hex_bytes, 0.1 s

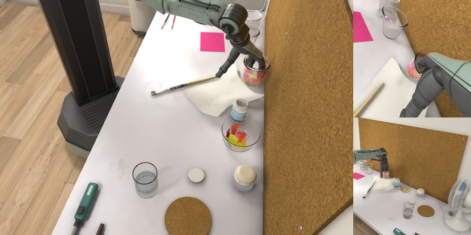R 237 724 830, -16 98 -13, 88 20 42, 115, tips 17 -37 136, 25 106 149, 1 157 143, -16 124 145. Camera 786, 0 77 64, 100 -1 0

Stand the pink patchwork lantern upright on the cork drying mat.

7FF7FF8008008008000008008008008127D380381280D7E3800800800
